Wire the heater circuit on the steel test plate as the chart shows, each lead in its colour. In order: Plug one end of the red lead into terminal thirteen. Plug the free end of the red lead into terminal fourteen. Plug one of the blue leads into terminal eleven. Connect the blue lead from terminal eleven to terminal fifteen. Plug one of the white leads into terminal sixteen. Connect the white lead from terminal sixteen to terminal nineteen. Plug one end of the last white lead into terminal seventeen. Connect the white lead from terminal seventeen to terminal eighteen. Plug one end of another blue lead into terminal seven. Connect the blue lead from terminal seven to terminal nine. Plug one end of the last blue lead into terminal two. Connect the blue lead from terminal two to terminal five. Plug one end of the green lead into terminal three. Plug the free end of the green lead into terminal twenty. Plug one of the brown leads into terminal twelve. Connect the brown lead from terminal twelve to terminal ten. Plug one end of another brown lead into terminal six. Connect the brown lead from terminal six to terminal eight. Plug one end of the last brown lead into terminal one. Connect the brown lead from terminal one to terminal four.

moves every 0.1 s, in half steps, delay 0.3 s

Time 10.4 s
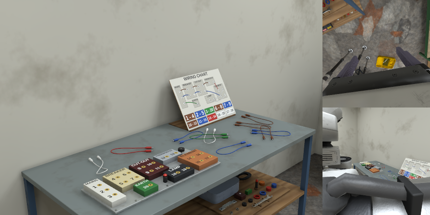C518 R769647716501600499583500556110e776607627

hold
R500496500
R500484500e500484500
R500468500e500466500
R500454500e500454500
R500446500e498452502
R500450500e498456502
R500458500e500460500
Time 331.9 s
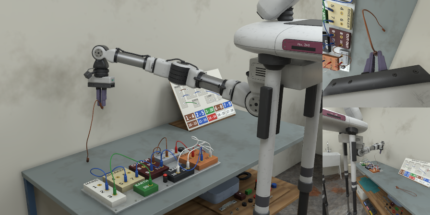C518 R430633658494598482405500532010e521596653

R578550409470488507500
R587554417472488506500
R591562424474488506500e573586553
R585574429476490504500e573584541
R579584437478490504500e566588527
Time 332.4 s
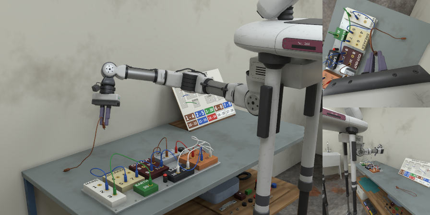C518 R442647632490589456402500521010e538614673

R563592449482492502500e550584511
R547594463488494502500e538576501
R526580478494496500500e526554496
R512560490e514532496
R504532498498500500500
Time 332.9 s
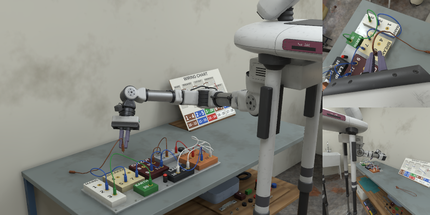C518 R462668615492579439401500512010e553636678

R502512500
R502502502500500500500
hold
R500500500
R500508496502500498500
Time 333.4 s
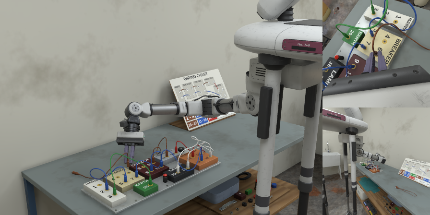C518 R464679613493577437401500511010e555641678

R502516490
R502520492
R500516496502500500500
R500516500
R500518500
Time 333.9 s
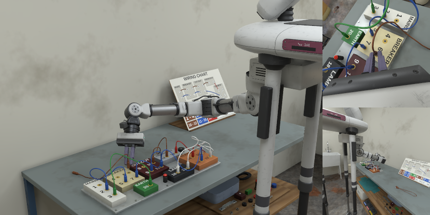C518 R465681612494578437401501511010e555642677

R500524500502500500500
R500530498
R500528498504500498500
hold
R500516498
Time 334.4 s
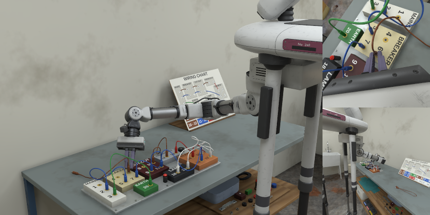C518 R464685612493578438401500511010e555644676

R500512500502500498500
R500504500
R500500500500500500500
R500498500
hold
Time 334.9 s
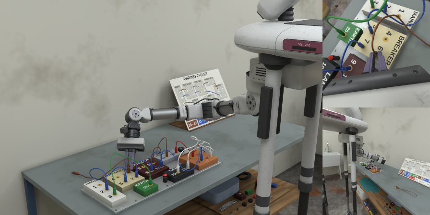C518 R464685612493578438401501511010e555644676

hold
R500498500500500500516
R500500500e498492502
hold
hold
hold
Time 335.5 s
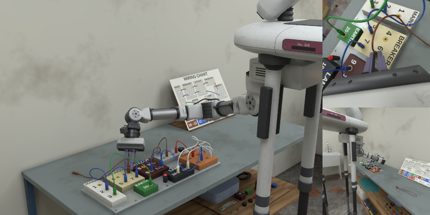C518 R464685612493578438401501511017e555643676

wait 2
R502482514
R503462530
R507436552
R507418564502498500500e512454522
R501402566508492498500e496428520
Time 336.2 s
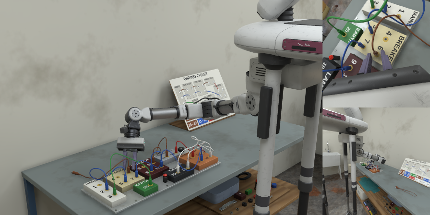C518 R465683614493578438401501511026e556641678

R491396554516486498500e470416507
R478404522528476498500e438404487
R466422493540466501500e417396467
R458442477546460503500
R456462473548460507500
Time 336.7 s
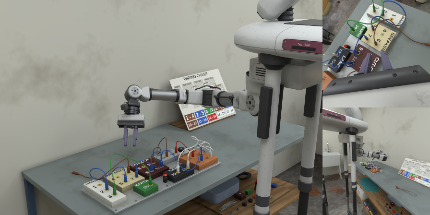C518 R464659629498583444400500504026e551623680

R458492473548460511500
R462520475548460515500
R464544477548460517500e463476461
R466560479546460521500e469486467
R466570481542460525500e476498476
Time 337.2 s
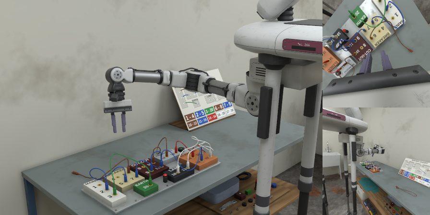C518 R454649623505599484405500469026e532605667

R464572487540460527500e482506482
R456568501537460531500e490508490
R448562517535460533500
R439550539531462535500
R433542555529464537500
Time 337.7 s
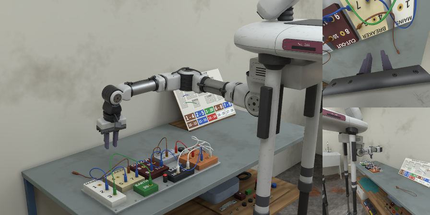C518 R444666619483596521423501437026e526604661

R433538565525466536500
R439536561519470532500e520524522
R455534547514478524500
R471530532508486516500
R486520516
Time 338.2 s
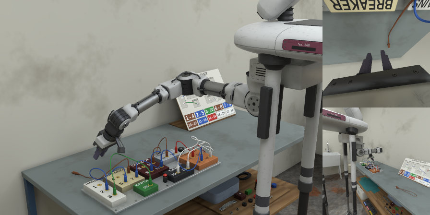C518 R428678630446578533448501415026e529610664

R496508508500498502500
hold
hold
R482504494502504504500
R464508485504506508500
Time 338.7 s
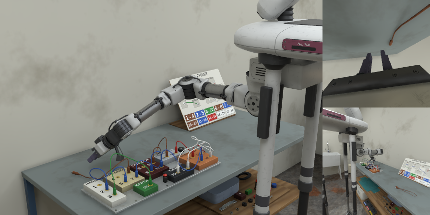C518 R422683636436570532456501410026e531613666

R446516477506510512500
R436520475508512514500
R438526475508510514500
R450532479508508510500
R472536488
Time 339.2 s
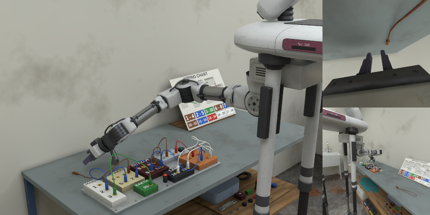C518 R414685633434565537451500413026e523619656

R490534496502502504500
R500526500
R502522500500500500500
Re494498494
hold
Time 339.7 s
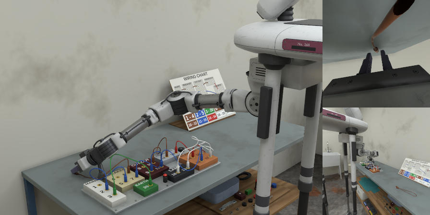C518 R405693629431559543447500415026e518626647

hold
R500508500
R500508500500500498474
R500506500
R500504500
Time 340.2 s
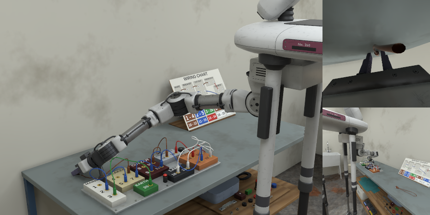C518 R405694629431558543447500415026e517626647

hold
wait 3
R500504502
hold
hold
R500482502500500500500
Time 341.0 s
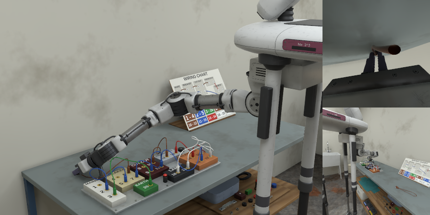C518 R405694629431559543447500415010e517626647

R504460502498500498500
R528444504492506490500
R558446509486512480500
R586458513479516470500
R604470516473518464500e537458555
R610472516469520461500
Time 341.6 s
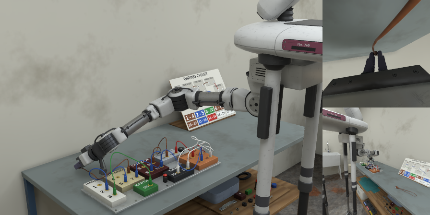C518 R411685630437565542444500417010e520619652

R608470516467520461500
R604468516465520461500
R600462516463522461500
R596456514461522463500
R594452514461522465500
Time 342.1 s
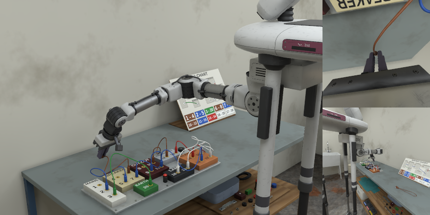C518 R438677634469591529430499428010e531611667

R590452512459522465500
R586450507457522467500e545498535
R578446497453522469500e542500529
R570442485450522471500
R559446469450522471500
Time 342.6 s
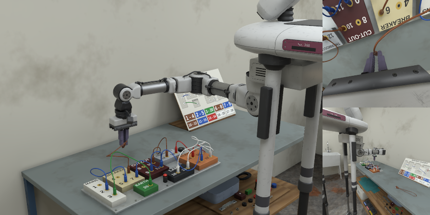C518 R462665637502600497417500444010e544611677

R547458459450522473500
R535510457456520479500e522556508
R525566464464516485500e528572506
R516598476476510492500e522576500
R508600488488506496500e514564494
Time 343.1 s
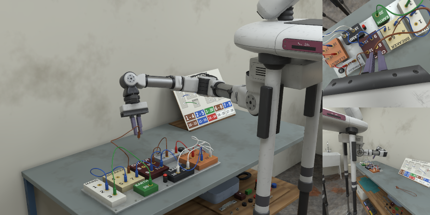C518 R476656630519587455408500461010e552619681

R502582496
R500556498
R500530500
R500510500
hold
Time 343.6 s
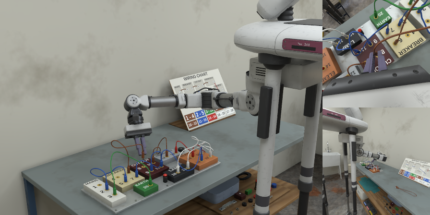C518 R479677626520580444406500466010e555634680

hold
hold
hold
hold
hold
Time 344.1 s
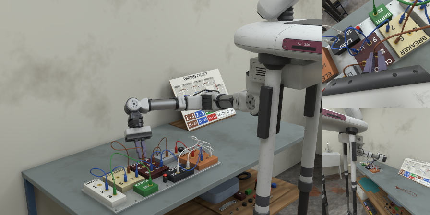C518 R478679626520580444406500466010e555634680

hold
hold
R502510498
R502518496
R500520498502500498500
R500516500
